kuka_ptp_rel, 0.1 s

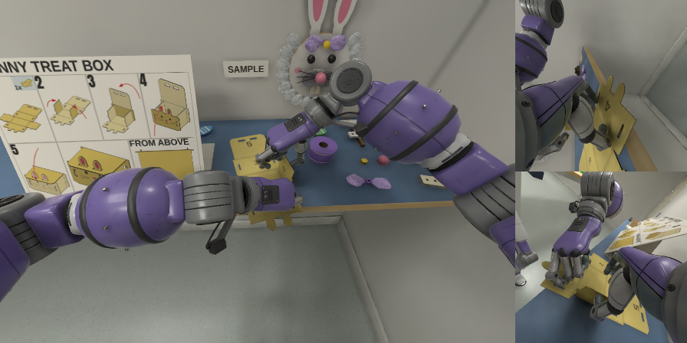R joints 92 34 -57 90 102 -81 -56, 494 -44 53, -1 11 -99, -24 96 10, 29, tips 16 16 107, 16 78 107, 6 43 74, -10 40 66. L joints 83 38 -77 129 28 -57 -8, 442 -34 3, 61 -3 -79, -1 100 -4, 30, tips 14 -15 107, 16 -77 108, 6 -44 74, -10 -40 66. Torso joints 381. Base. Head 1 49. Camera 179 2 397, 66 1 -75, 2 -100 0

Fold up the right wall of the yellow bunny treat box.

R: PTP_REL {A1 -0.42, A2 1.29, A3 0.64, A4 0.00, A5 0.21, A6 0.02, A7 -0.32}
R: GRIP(28.9)
L: PTP_REL {A1 0.68, A2 -1.63, A3 -0.27, A4 -1.68, A5 1.06, A6 0.59, A7 -1.07}
L: GRIP(30.6)
L: SET_thumb({thumb_x 1.5, thumb_y -0.6, thumb_z -0.3})
